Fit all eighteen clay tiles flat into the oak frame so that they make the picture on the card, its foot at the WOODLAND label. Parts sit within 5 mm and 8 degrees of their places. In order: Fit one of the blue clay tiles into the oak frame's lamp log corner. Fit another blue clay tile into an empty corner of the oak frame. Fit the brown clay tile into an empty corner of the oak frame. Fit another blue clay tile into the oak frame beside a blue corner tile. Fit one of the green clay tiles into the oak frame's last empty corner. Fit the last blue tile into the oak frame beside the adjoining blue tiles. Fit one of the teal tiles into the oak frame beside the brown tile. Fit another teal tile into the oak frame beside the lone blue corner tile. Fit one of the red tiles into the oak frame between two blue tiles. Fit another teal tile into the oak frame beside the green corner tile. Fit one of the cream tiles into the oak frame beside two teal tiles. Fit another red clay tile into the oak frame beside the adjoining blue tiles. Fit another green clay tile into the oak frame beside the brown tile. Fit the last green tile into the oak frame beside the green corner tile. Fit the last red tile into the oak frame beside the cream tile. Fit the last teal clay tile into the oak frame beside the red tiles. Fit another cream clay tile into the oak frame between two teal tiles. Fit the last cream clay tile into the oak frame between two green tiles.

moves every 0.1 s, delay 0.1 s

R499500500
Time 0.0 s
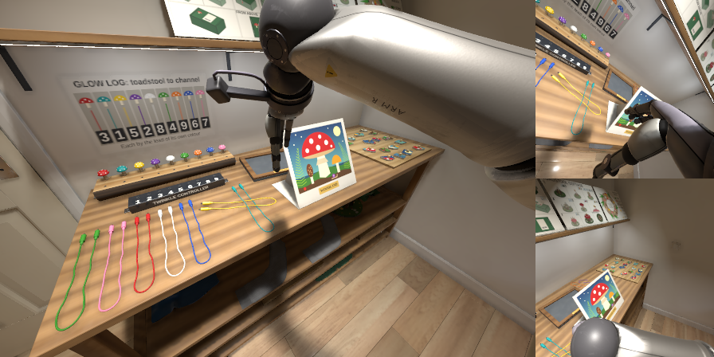C533 R509540329500600500502500600081t513490603i518589604m503590605r489590602e566524265 E502533

R499498500
R499495500e500495500
R499490499e500490500
R499484499e501484500
R499479499e501479500
R499473500e500475500
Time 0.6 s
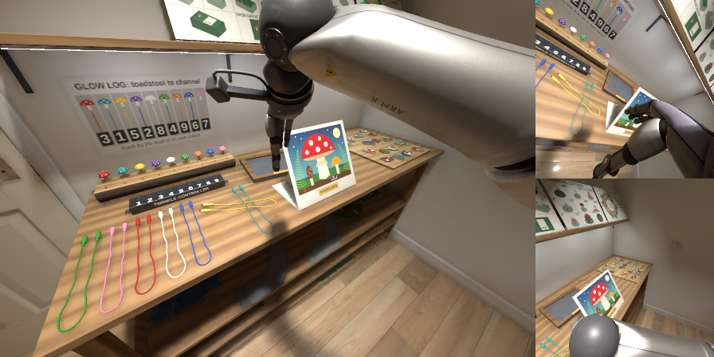C533 R508539329500600500502500600081t513490603i518589604m503590605r489590602e566523265 E502533

R499469500e498472500
R499467500e498471500
R499468499e498471500
R499470499e499472500
R499472499e500473500
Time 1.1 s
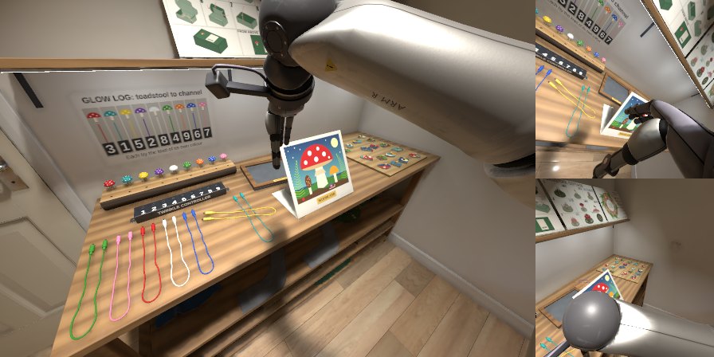C533 R509538329500600500502500600081t513490603i518589604m503590605r489590602e565523265 E502533

R499472500e500473500
R499471500e499472500
R499472500e500472500
R499472499e500472500
R499473499e501473500
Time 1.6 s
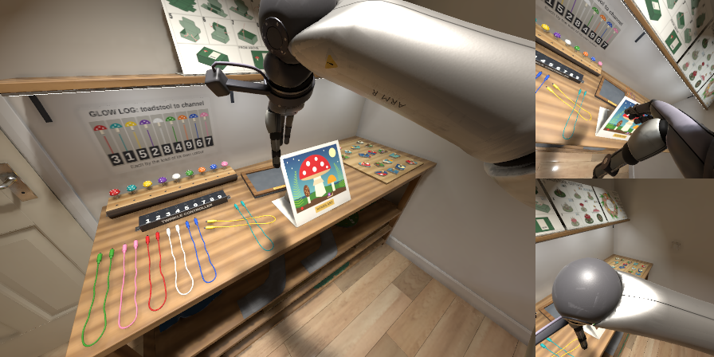C533 R509538329500600500502500600081t513490603i518589604m503590605r489590602e565523265 E502533

R499472499e500473500
R499473500e500473500
R499472500e500473500
R499473500e500473500
R499472499e500473500
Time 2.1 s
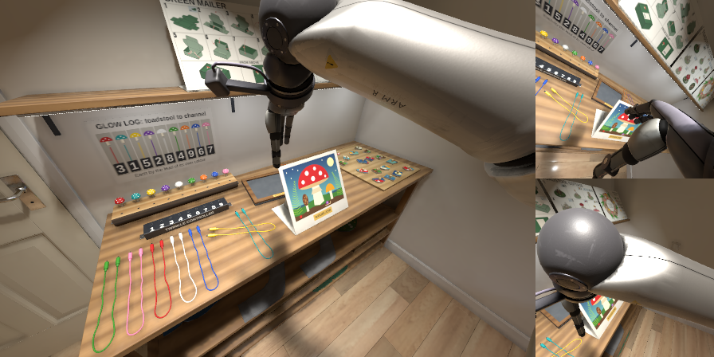C533 R509538329500600500502500600081t513490603i518589604m503590605r489590602e565523265 E502533

R499473499e500473500
R499474499e500473500
R499474500e500473500
R499473500e500473500
R499472500e500473500
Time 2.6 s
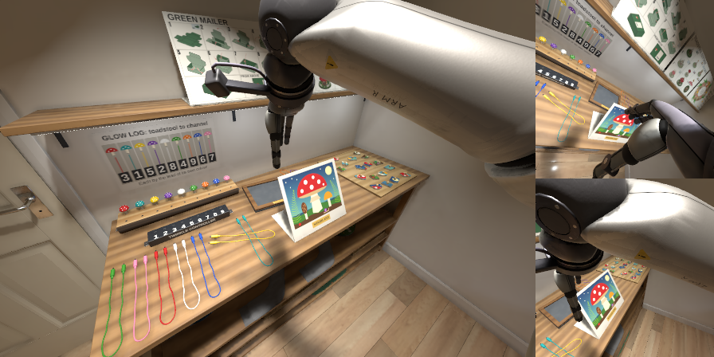C533 R509538329500600500502500600081t513490603i518589604m503590605r489590602e565523265 E502533

R499473499e500473500
R499473499e500473500
R499473499e500473500
R499474500e501473500
R499478500e502474500
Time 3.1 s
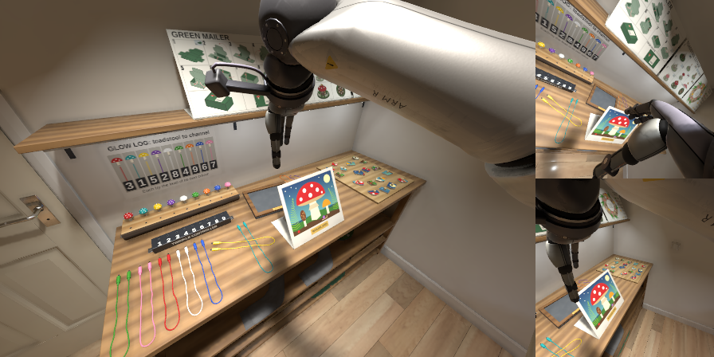C533 R509538329500600500502500600081t513490603i518589604m503590605r489590602e565523265 E502533

R499483500e503478500
R499489500e502485500
Re501493500
hold
R499498499
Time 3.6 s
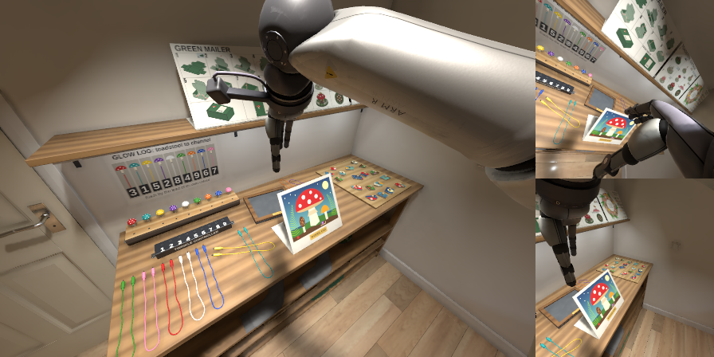C533 R509540329500600500502500600081t513490603i518589604m503590605r489590602e566524265 E502533

hold
hold
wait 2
E491502
E471506
E441513
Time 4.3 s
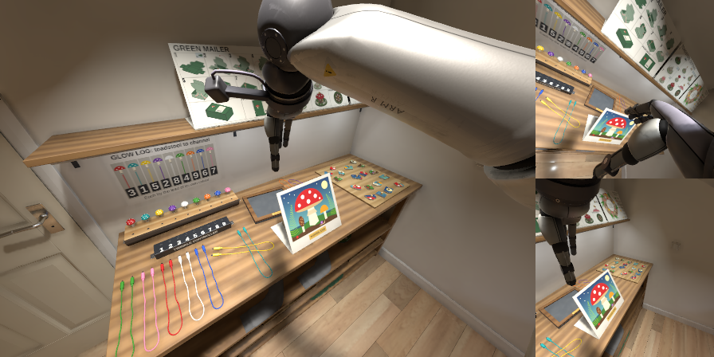C534 R505539329500600500499500600081t513490603i518589604m503590605r489590602e565524267 E500533

E408520
E378527
E355532
E340535
E334536
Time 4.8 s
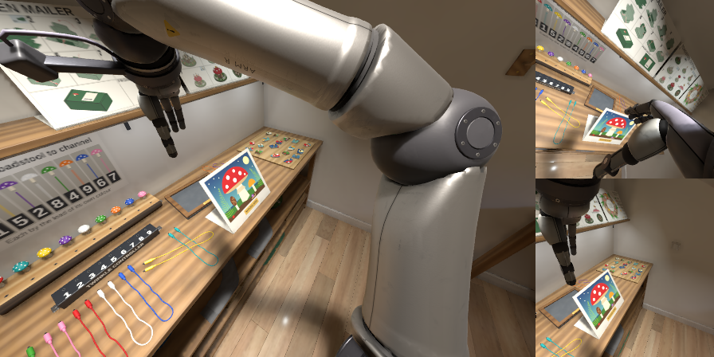C541 R448536312500600500442500582081t513490603i518589604m503590605r489590602e532521294 E465541

E337536
E350533
E371528
E400522
E434515
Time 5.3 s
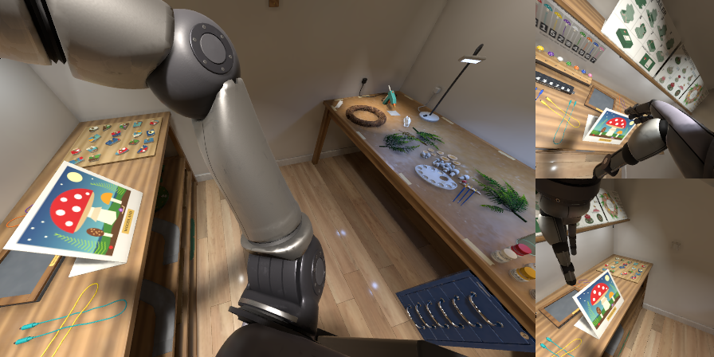C551 R406533251500600500402500520081t513490603i518589604m503590605r489590602e479518296 E422550

hold
hold
hold
hold
hold
hold
